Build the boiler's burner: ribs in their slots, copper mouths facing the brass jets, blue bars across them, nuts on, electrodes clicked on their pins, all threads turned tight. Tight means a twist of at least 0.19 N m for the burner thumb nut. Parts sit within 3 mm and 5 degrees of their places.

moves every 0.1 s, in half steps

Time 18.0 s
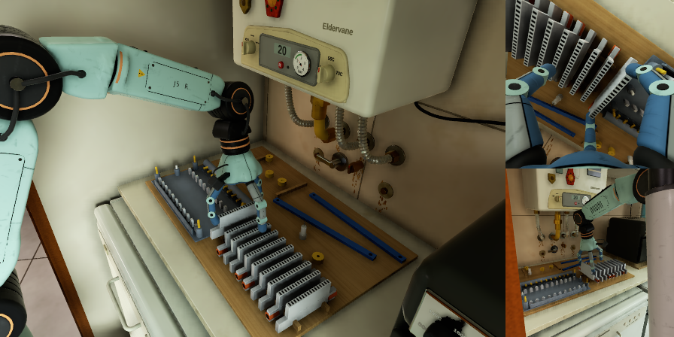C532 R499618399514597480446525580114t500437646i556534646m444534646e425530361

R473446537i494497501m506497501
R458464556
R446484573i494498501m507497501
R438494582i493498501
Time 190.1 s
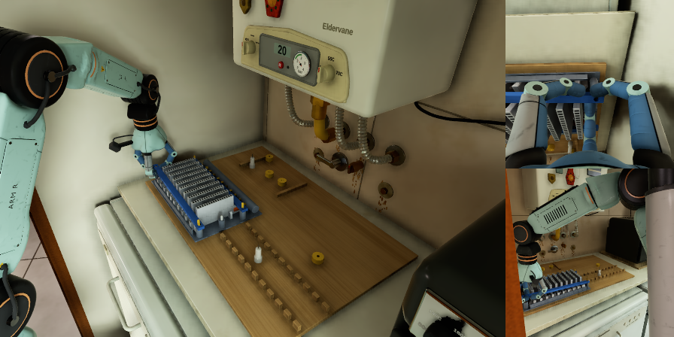C532 R433629460501600508493492599015t500484630i511503630m483510632e417533377

R500514500495500495500
R500514502495500497500
R500512502495500497500
R500510500
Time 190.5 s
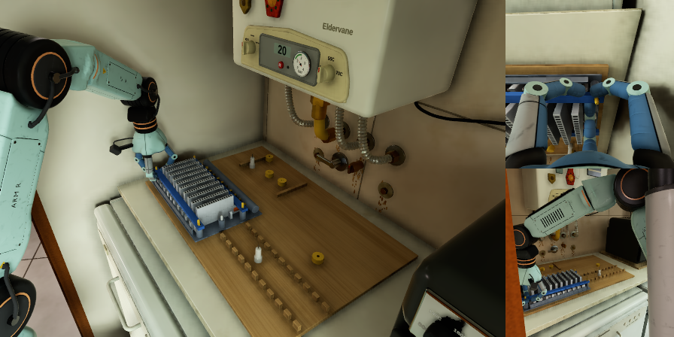C532 R433632460504600504493496600015t500484630i511503630m483510632e417534380

R498508500499500498500
R500504498498500500500
hold
R500500500
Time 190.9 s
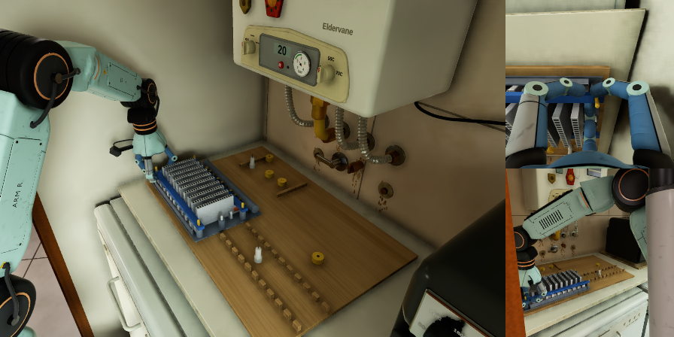C532 R433633460504600503493498600015t500484630i511503630m483510632e417535380

hold
hold
Rt500501500i498500499m504498498
Rt500500499i499500500m501500500
Rt500498500i502501500m498501500
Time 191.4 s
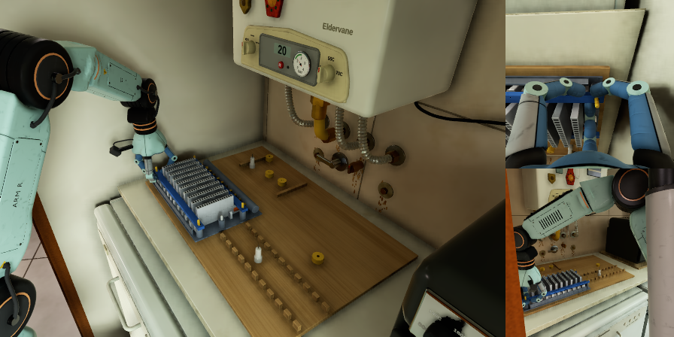C532 R433633460504600503493498600016t500484630i511503630m482511633e417535380

Rt500495500i504502500m497502500
Rt500493501i509507500m495503499
Rt500492502i509508502m495502500
Ri506506502m499500500
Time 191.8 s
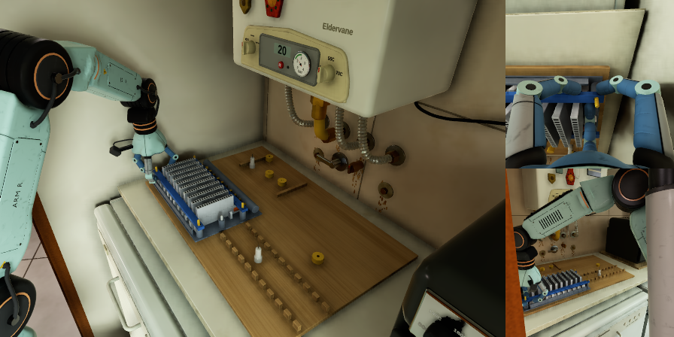C532 R433633460504600503493498600032t500476631i519510631m477513632e417535380

Rt500495502i503503502
R500498500t500500501
R500490500
R500482500t500502500i500501500
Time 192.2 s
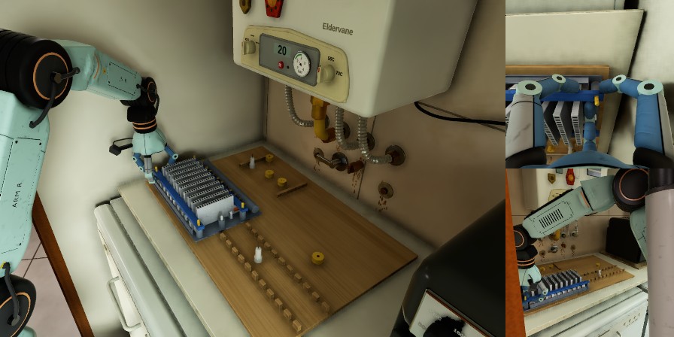C532 R433631460504600503493498600033t500475633i521511632m478513632e417535380

R500478500
R500480500
R500482500
R500484500
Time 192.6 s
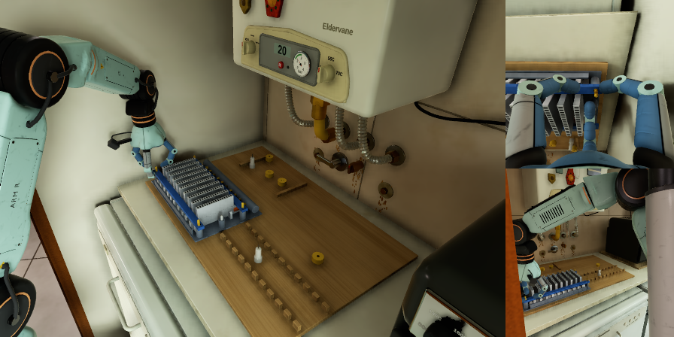C532 R433627460504600503493497600033t500476633i521512632m479512632e416534379

R500484500
R503480497
R509472490
R512468482
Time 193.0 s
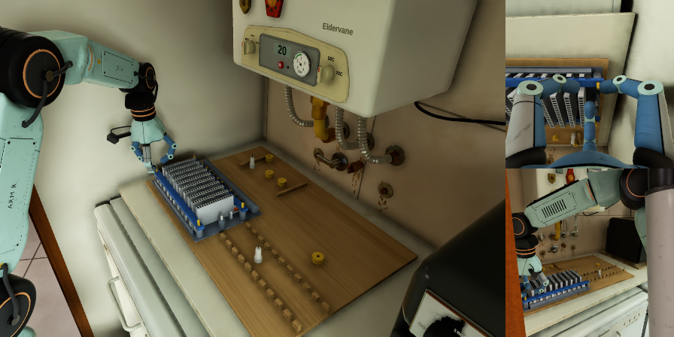C532 R435622458504600503493498600033t500476633i521512632m479512632e416533376

R516472475
R516480475
R513490480
R509496488
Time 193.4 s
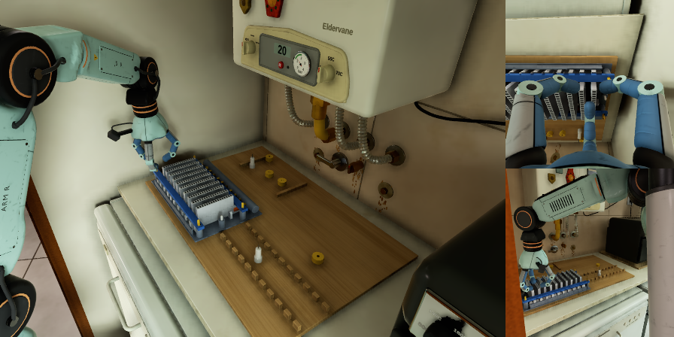C532 R437618454504600503493497600033t500476633i521512632m479512632e416530371

hold
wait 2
Rt500498502i502501502m498501502
Rt500486510i513507511m488507511
Rt500468515i531518516m470517516
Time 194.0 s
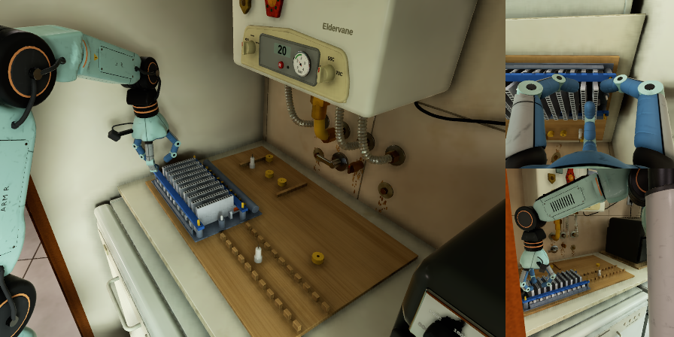C532 R438618453504600503493498600041t500472636i524514636m475514636e416530371

Rt500457512i541524512m460523512
Rt500461504i536521503m464520503
Rt500473499i522513498m478513498
Rt500487498
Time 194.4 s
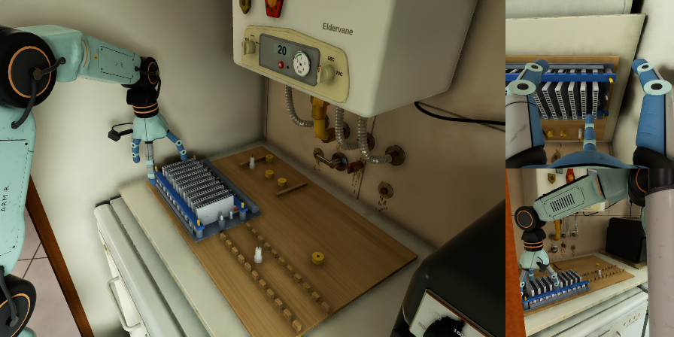C532 R438618453504600503493498600140t500423648i568539648m432539648e416530371

Ri503502499
hold
R503500497t500512500i490494500m510494500
R508500494
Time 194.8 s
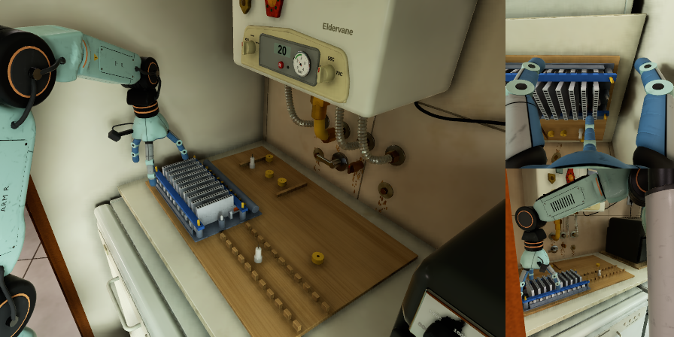C532 R438618453504600503493498600134t500426648i565538648m435538648e416530371

R517498490500498500500t500510499i491495499m509495499
R527498482500496500500t500506499i492495499m508495499
R537498474498496500500t500505500i491495500m509495500
R544498469498496501500t500505500i490494500m510494500
